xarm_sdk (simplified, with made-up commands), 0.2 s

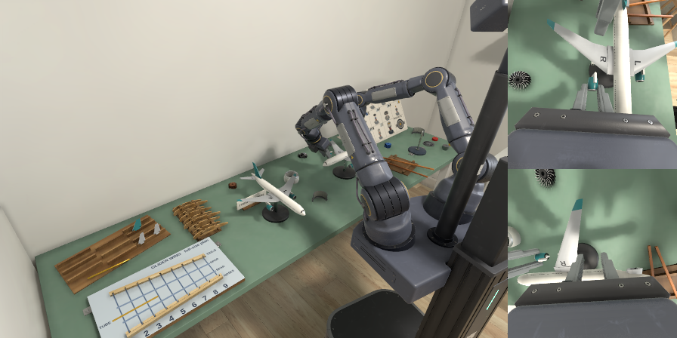R 593 -116 123, 5 14 -99, 12 -98 -14, 32. L 576 19 104, 1 -59 -81, -98 -16 11, 18. Base. Camera -464 865 848, 77 -35 -53, -42 -91 -1
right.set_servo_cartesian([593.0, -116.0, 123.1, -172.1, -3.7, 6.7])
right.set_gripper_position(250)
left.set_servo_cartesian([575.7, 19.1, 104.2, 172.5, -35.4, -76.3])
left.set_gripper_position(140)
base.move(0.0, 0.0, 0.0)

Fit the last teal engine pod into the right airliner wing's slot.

right.set_servo_cartesian([592.9, -116.0, 122.9, -172.2, -3.7, 6.9])
left.set_servo_cartesian([576.4, 18.2, 95.9, 167.4, -35.3, -71.0])
left.set_gripper_position(97)
base.move(0.0, -0.2, 0.0)
